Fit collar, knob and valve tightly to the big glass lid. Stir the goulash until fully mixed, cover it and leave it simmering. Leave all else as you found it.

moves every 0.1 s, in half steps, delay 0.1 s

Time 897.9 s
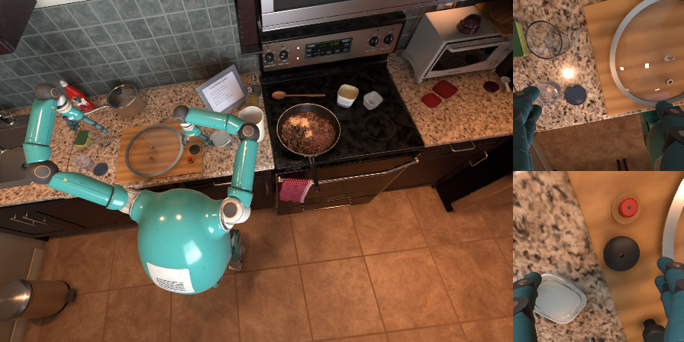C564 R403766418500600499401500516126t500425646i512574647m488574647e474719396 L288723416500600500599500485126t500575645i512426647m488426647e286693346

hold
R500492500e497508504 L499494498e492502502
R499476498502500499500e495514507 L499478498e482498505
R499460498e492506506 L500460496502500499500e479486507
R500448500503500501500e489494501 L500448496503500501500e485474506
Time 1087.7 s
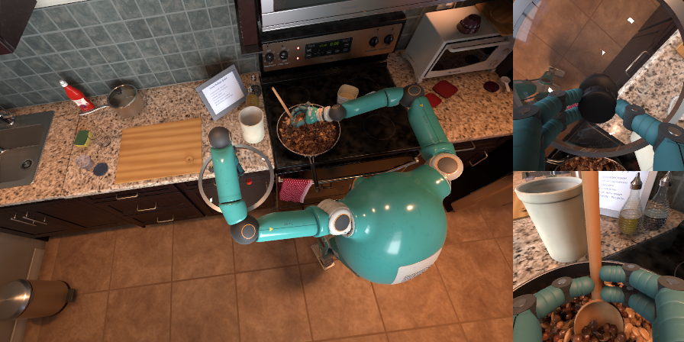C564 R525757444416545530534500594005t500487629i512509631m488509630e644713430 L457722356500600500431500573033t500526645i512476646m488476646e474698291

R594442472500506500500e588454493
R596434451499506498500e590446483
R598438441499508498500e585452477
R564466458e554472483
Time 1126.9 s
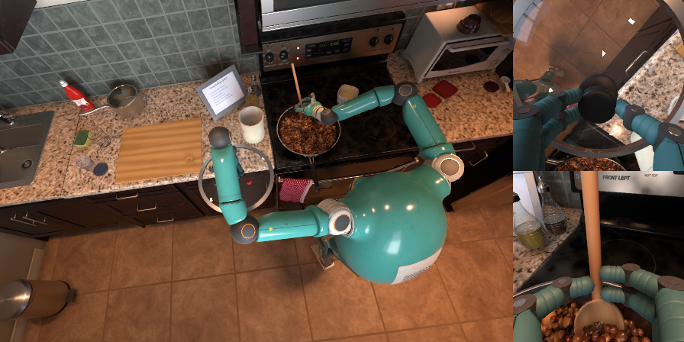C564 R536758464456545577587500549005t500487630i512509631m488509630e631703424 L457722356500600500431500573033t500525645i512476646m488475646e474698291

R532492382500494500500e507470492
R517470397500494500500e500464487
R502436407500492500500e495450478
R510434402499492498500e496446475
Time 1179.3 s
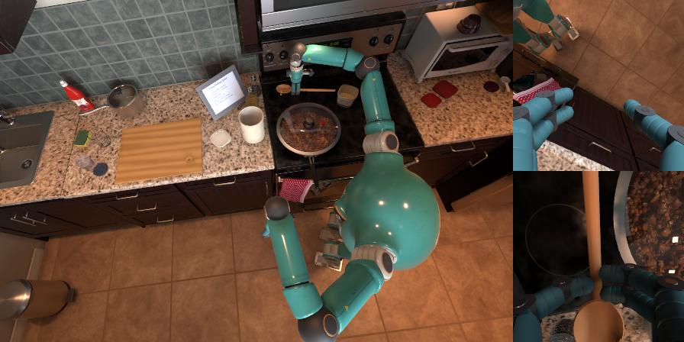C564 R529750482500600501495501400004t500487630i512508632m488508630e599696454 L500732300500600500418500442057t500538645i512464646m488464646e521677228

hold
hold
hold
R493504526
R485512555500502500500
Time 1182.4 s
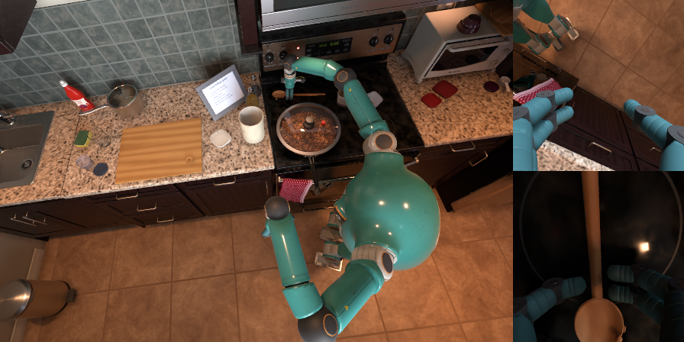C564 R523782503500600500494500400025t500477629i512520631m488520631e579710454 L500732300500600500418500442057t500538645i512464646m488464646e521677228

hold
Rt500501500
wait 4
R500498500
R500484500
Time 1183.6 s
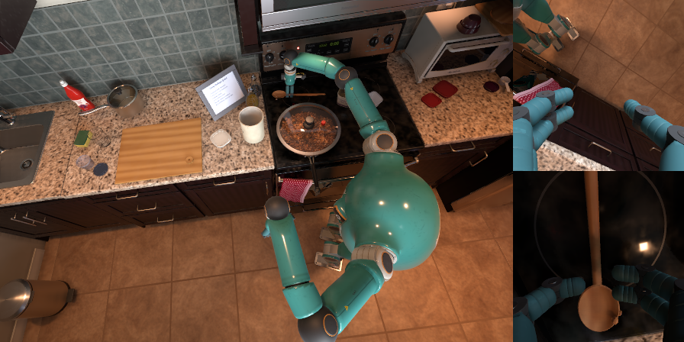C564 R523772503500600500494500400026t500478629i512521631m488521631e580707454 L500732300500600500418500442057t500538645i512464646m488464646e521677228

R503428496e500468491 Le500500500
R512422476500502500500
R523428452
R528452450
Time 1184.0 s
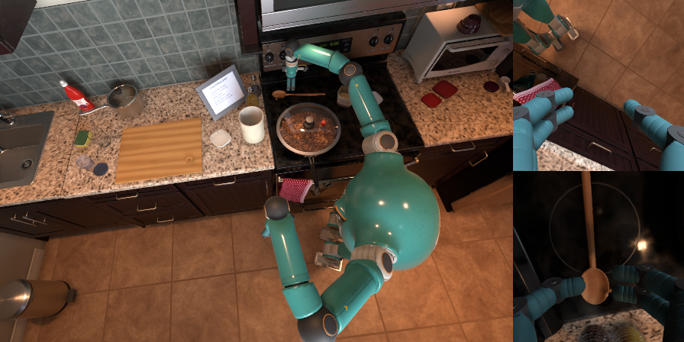C564 R525758499500600500493500400026t500478629i512521631m488521631e583701453 L500732300500600500418500442057t500538645i512464646m488464646e521677228

R524476459
R510492477
hold
R499500498
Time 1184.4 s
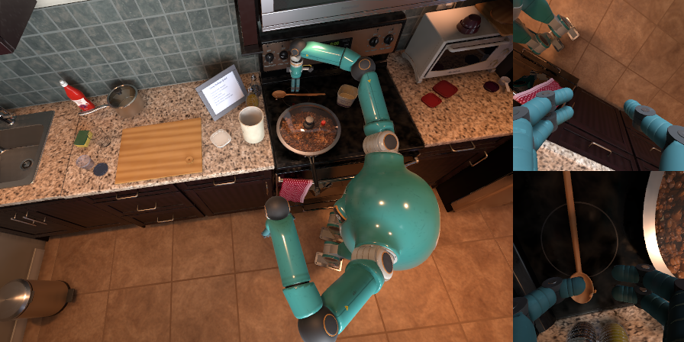C564 R529753492500600500493500400026t500478629i512521631m488521631e594697454 L500732300500600500418500442057t500538645i512464646m488464646e521677228

hold
hold
hold
hold
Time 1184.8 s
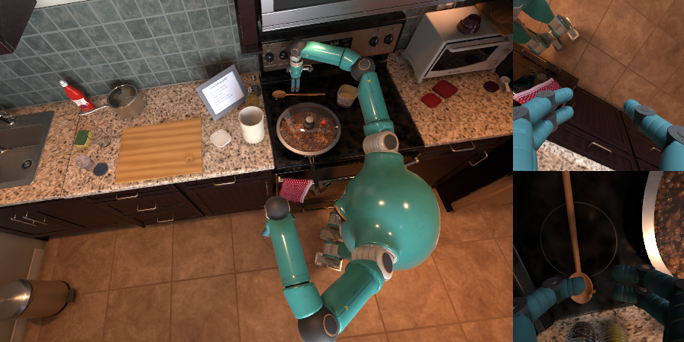C564 R529753492500600500493500400026t500478629i512521631m488521631e594697454 L500732300500600500418500442057t500538645i512464646m488464646e521677228

hold
hold
hold
hold
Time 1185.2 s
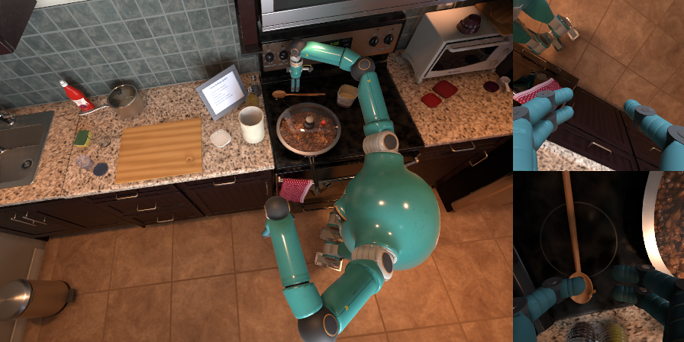C564 R529753492500600500493500400026t500478629i512521631m488521631e594697454 L500732300500600500418500442057t500538645i512464646m488464646e521677228

done
